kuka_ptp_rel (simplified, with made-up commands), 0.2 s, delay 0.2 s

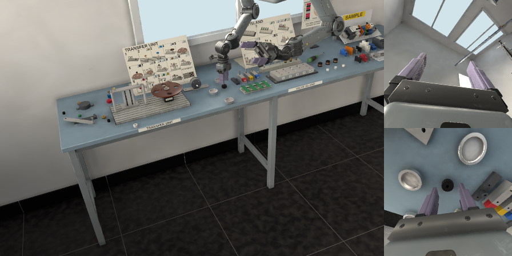R joints -31 7 -22 107 22 -75 -114, 210 -167 872, 0 0 -100, -91 -42 0, 46. L joints -37 9 6 126 0 17 36, 422 290 1241, 96 -6 28, 18 90 -40, 94. Torso joints 661. Base. Camera 1471 1436 1871, -44 -71 -55, -81 57 -9

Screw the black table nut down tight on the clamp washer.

R: PTP_REL {A1 0.03, A2 -0.23, A3 0.26, A4 -0.38, A5 -0.27, A6 0.29, A7 -0.04}
